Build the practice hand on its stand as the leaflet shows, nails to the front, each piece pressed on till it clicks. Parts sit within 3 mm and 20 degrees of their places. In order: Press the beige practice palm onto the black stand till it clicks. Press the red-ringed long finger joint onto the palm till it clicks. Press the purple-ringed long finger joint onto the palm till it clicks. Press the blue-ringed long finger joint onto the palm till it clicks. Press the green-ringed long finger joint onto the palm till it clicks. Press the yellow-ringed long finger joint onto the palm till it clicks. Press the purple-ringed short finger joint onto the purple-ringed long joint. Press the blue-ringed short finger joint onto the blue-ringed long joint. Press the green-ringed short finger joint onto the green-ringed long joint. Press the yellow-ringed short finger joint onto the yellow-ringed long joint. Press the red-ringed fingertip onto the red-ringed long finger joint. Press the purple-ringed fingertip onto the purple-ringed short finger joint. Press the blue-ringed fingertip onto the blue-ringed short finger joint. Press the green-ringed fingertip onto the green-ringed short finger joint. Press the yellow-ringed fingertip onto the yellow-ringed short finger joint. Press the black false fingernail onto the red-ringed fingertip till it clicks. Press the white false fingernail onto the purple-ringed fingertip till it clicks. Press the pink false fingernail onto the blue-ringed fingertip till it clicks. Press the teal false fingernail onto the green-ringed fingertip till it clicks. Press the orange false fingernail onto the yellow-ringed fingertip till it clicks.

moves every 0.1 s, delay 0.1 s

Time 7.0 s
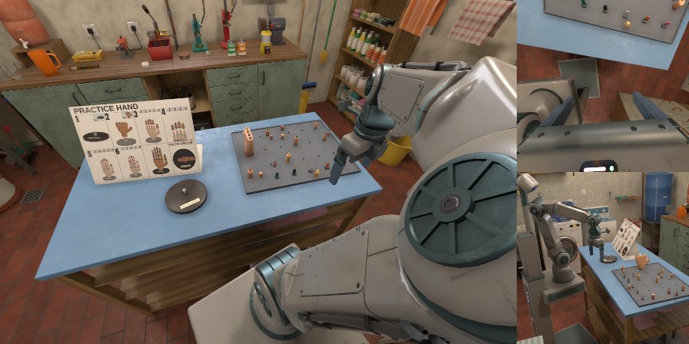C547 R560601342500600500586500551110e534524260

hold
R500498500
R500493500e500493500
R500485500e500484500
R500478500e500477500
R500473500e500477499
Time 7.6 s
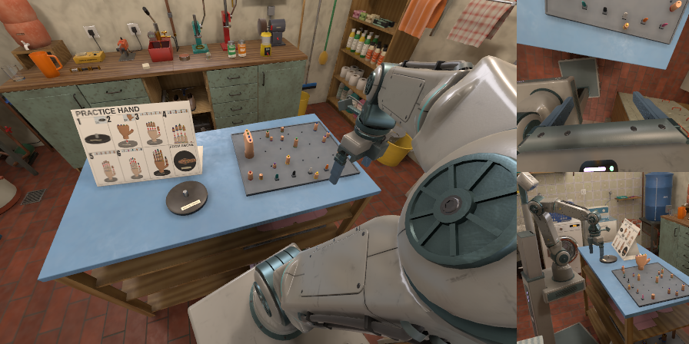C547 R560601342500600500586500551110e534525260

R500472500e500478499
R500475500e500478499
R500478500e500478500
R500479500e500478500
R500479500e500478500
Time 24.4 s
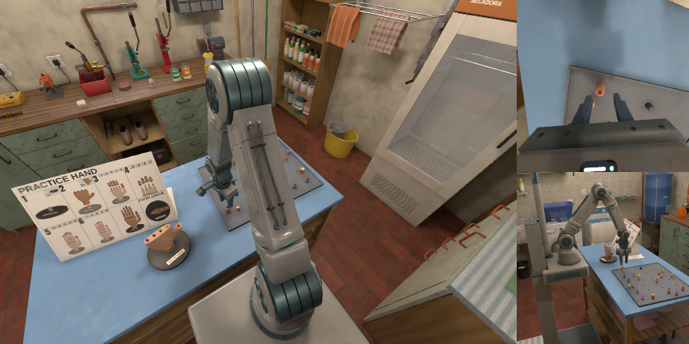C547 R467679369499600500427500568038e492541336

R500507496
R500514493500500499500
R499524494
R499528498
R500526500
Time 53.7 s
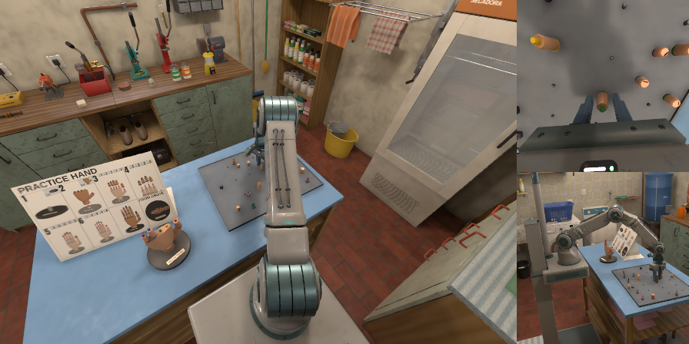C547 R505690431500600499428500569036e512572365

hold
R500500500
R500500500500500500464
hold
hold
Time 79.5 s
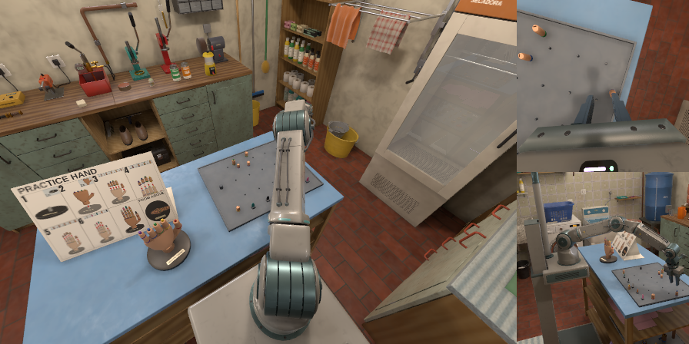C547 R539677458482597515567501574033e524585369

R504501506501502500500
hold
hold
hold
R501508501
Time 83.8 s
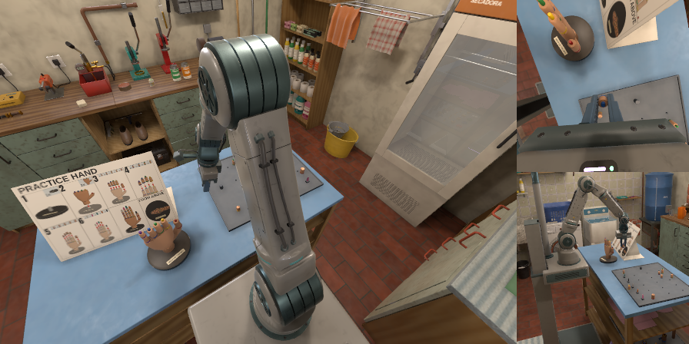C547 R449648363478597493464499593016e495528314

R451485448499483500500
R451484448500483500500
R452485448500483500500
R455486450500484500500
R464492462500487501500
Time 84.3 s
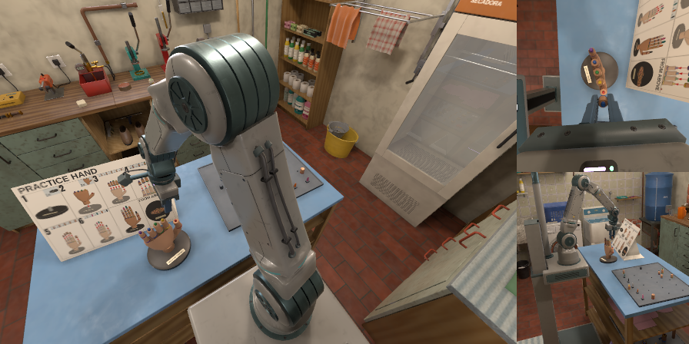C547 R424641337482597486438500578016e490526305

R476497475499491501500
R489501488
hold
R500500499500500500500
hold
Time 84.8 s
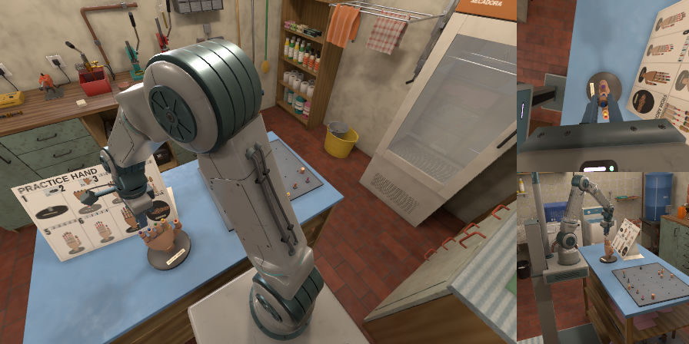C547 R413639325483597483428500569016e486527303

hold
R500500501
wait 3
R499507501
R499513501e491504503
R499517501
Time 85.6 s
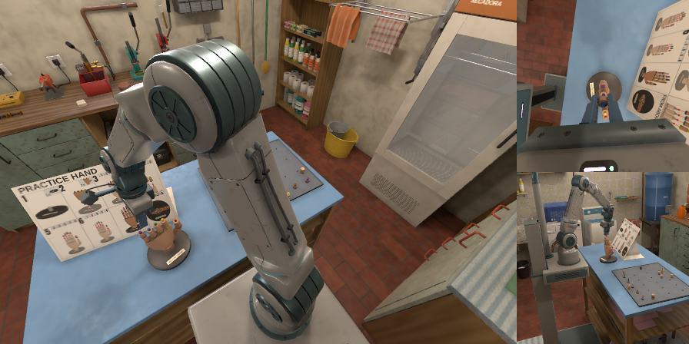C547 R413639325483597483428500569016e485528304

R500515500
R500513500
R500510500
R500509500
R500509500
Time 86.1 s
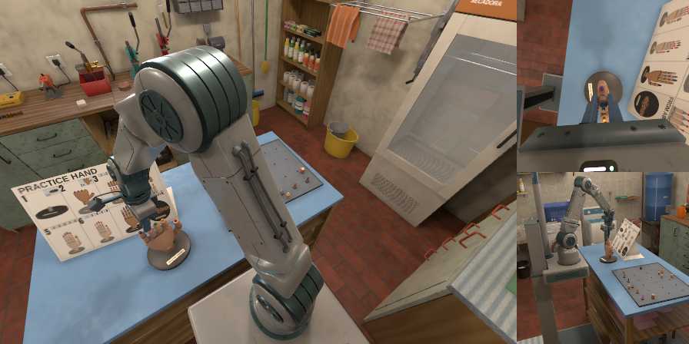C547 R413647325483597483428500569016e482530306

R500510500
R500512500
R500511500
hold
hold
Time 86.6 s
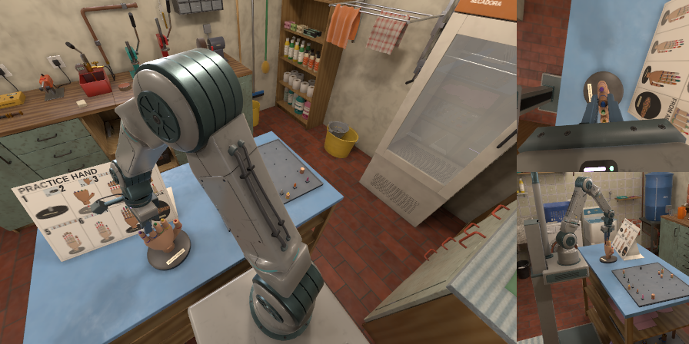C547 R413649326483597483428499569016e480531307

R500504500
R500501500500500499512
R500500500
hold
hold
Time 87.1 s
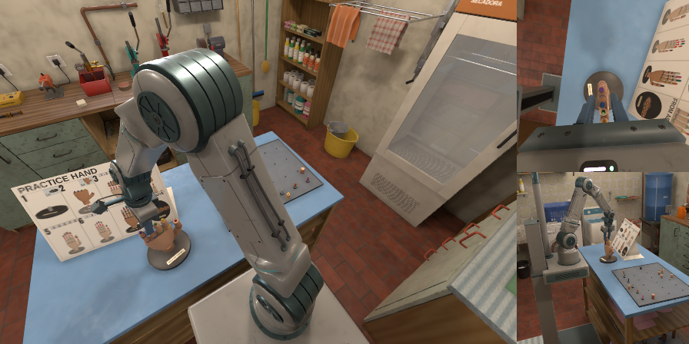C547 R413649325483597483428500569028e481530307

R500497500
R500486500
R501473503500501501500
R509464518501504500500
R517466535502509498500
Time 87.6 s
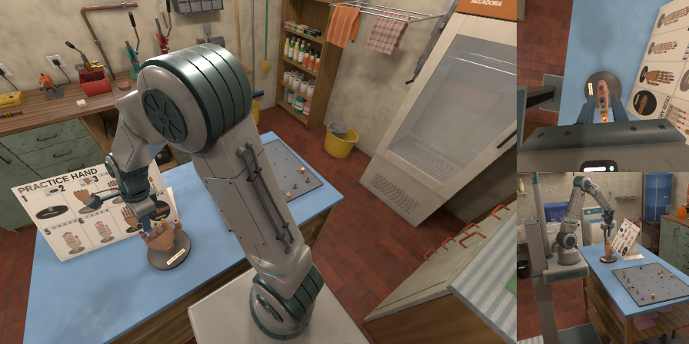C547 R413642326483597483428499570028e483529305

R524484553502514497500
R529505562503518496506
R531519567503517496500
R530522566502514496500
R530522566502513497500
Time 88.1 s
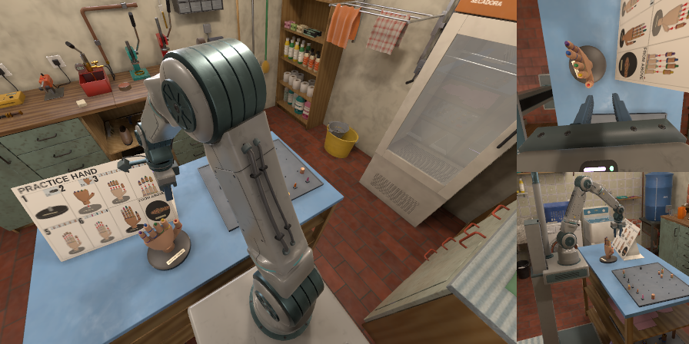C547 R426640354485599492448499585034e487528308

R530523566502512497500
R531523565502512497500e491520534
R531522565502512497500
R530522565502513497500
R530522565501513496500
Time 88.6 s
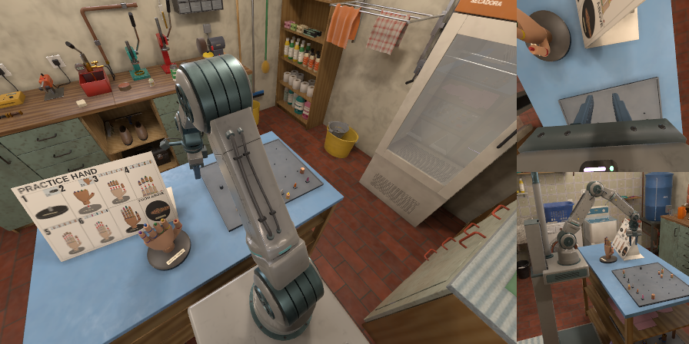C547 R443653391490599497469500595034e483541330

R530522565501512496500
R530522565501512496500
R530522564501512497500
R530523564501513497500
R529525562501513496500
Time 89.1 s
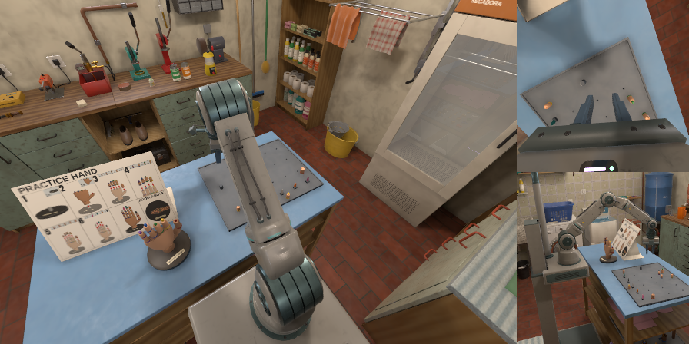C547 R457663420495600499488501599034e482555346

R527528557501513496500
R518530540501510497500
R510529522501507498500
R503518508
R500507502
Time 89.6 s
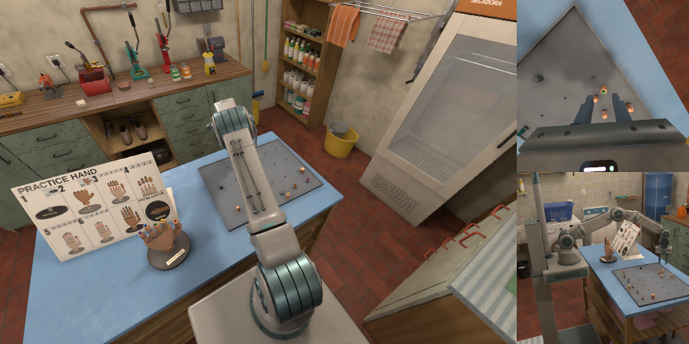C547 R467677440500600499506501600034e484579362

hold
hold
hold
R501508500
R503517499e497508502
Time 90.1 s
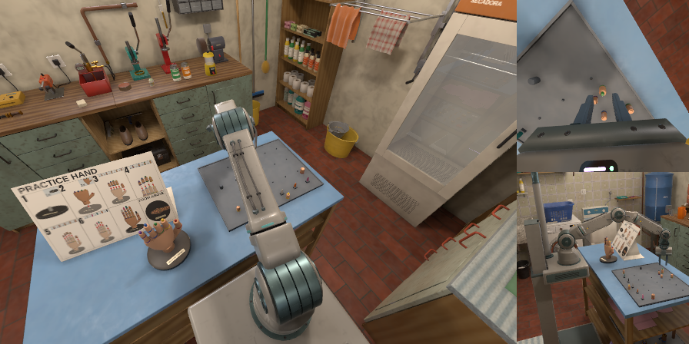C547 R467678441500600500506500600034e484580363

R503528499
R500531500
R500527501
R500519501
R501509500
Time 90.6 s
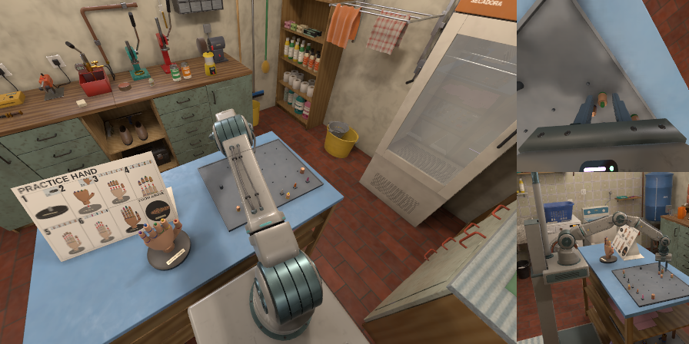C547 R468691441500600500506500600034e483588365

hold
hold
R500500500500500500466
hold
hold
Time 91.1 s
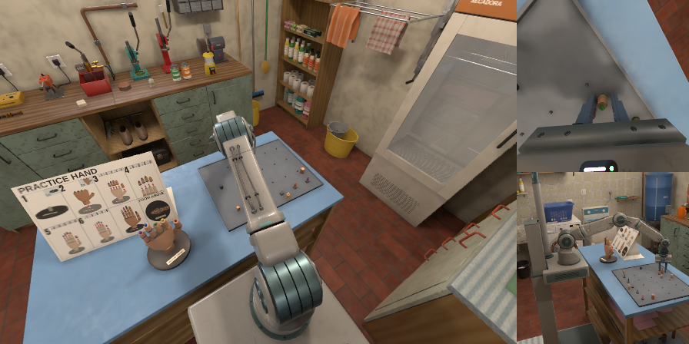C547 R468692441500600500506500600017e483589365

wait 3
R500487500
R499473497
R495458488500496500500
R490454475500492500500
R481459458500489500500
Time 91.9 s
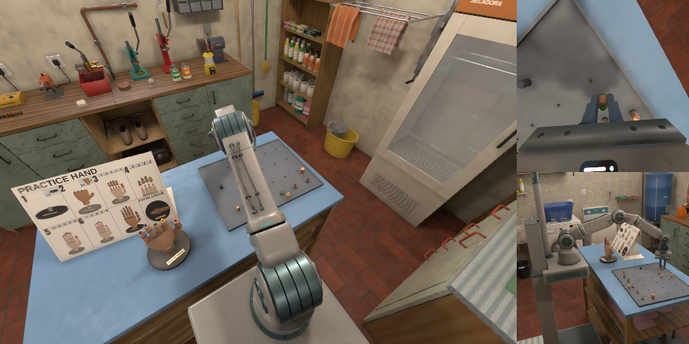C547 R467683439500600500504500600016e483581363

R475470444500488500500
R472477437499486500500
R472478437499486500500e489457459
R472478438499486500500
R471478437499487500500
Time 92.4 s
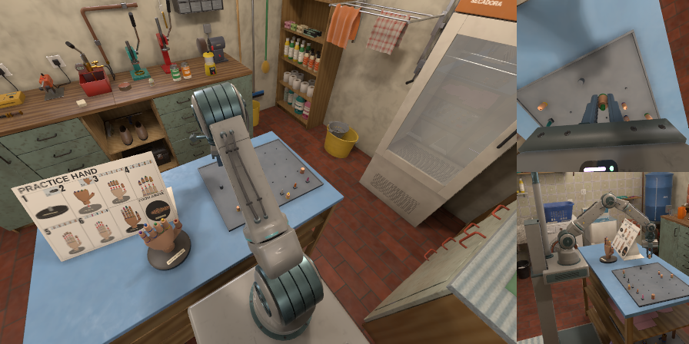C547 R455667413500600501483499598016e479555345

R472478437499487499500
R472478437500487500500
R471478437500486500500
R471478437499486500500
R472478438499486499500
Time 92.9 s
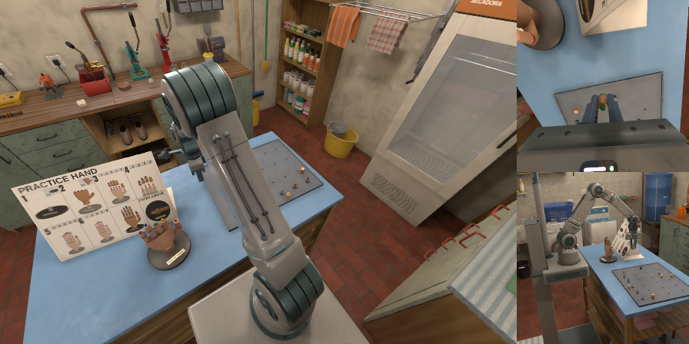C547 R441656381500600501460499592016e478539324

R472478438499487500500
R472477438500487500500
R472477438500487500500
R472478438500486500500
R473480442499487500500
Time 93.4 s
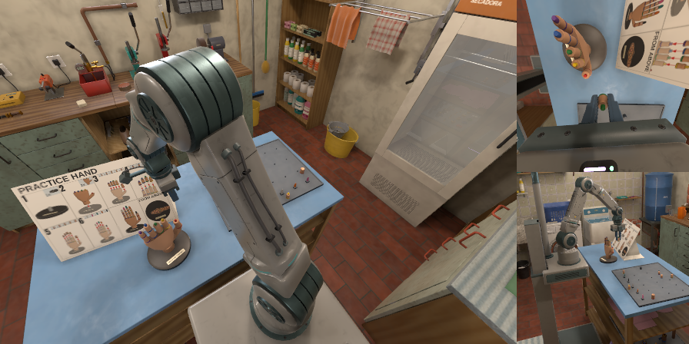C547 R427644350500600501440499580016e481530306

R480487454499490500500
R486494470499493500500
R493499485
hold
R500500500500500500500
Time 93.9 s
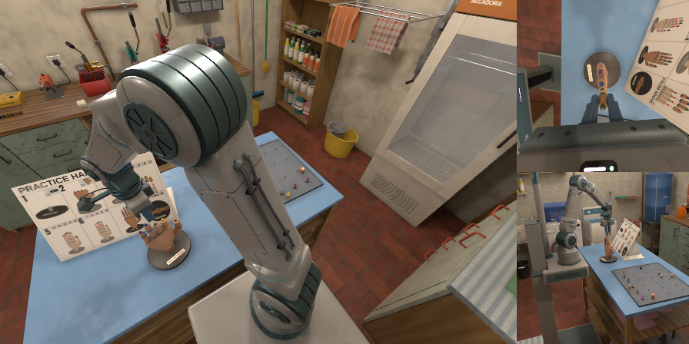C547 R417638329500600500428500569016e482527298

R501500501
hold
hold
R500506500
R500513501
R500517501
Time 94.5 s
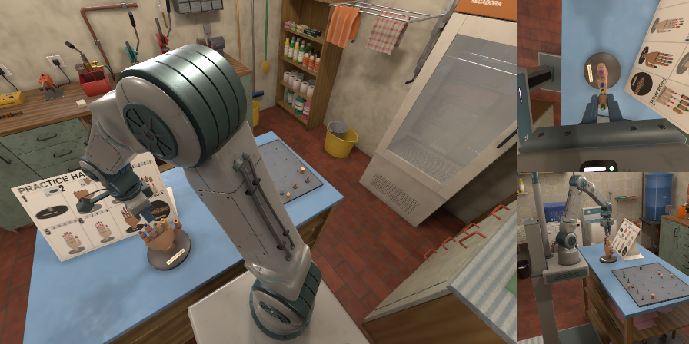C547 R417639329500600500428500569016e482528298

R500515501
R501512500e492503500
R500510500
R500509499
R500510500
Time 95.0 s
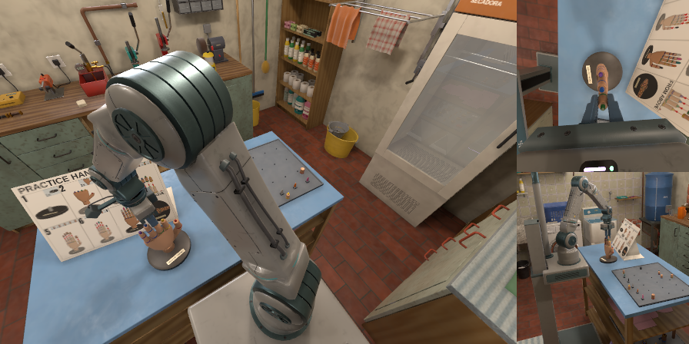C547 R417647330500600500428500569016e477530300

R500511500
R500513500
hold
R500508500
hold
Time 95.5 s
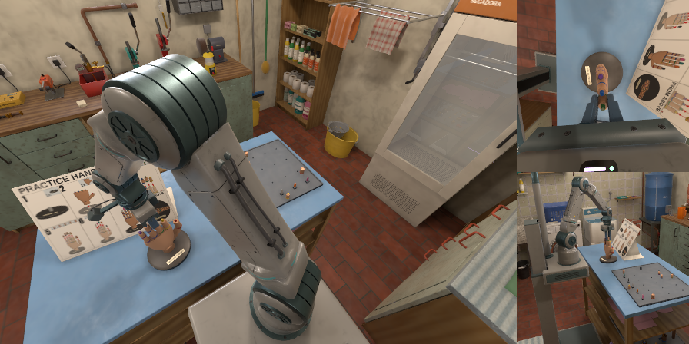C547 R417649330499600501428499569016e476530300

hold
R500504500
R500501500500500500512
R500500500
R500497500500500500500
R501486500
R502474501500501500500
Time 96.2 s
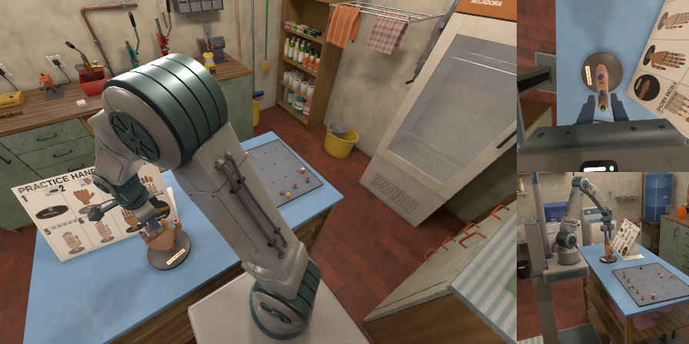C547 R418648329500600501428500569028e477530300

R511461505500504500500
R524456511500509500500
R541471520500514500500
R554494526500516500505
R559514529500516500500
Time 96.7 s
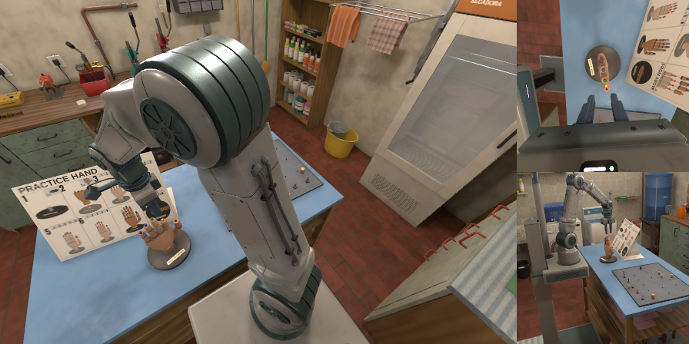C547 R426632334499600501436499577028e490524295

R558522530500514500500
R558526529499512500500
R557527529500511500500
R557527528500511499500
R557527528500511499500
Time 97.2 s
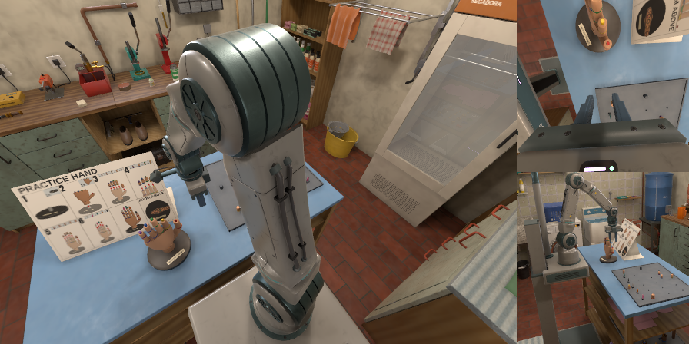C547 R455642349499600500456499590033e497523298

R557527529500511500500
R558526529500511500500
R558526529500511500500
R557526529500511500500
R557526529500511499500
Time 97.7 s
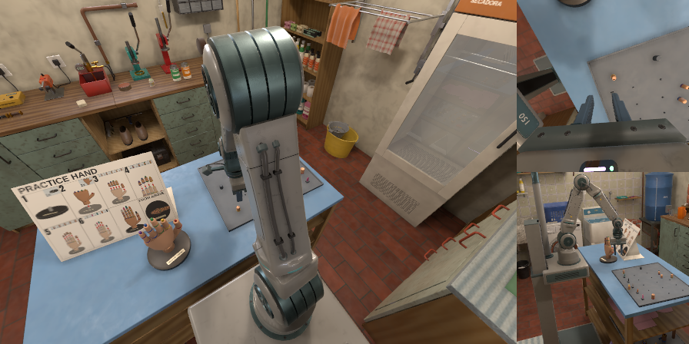C547 R484656363499600500474500597033e499526311

R558526529500511499500e509517538
R558526528501511500500
R557526529501511500500
R557525528501511500500
R553525527500510499500
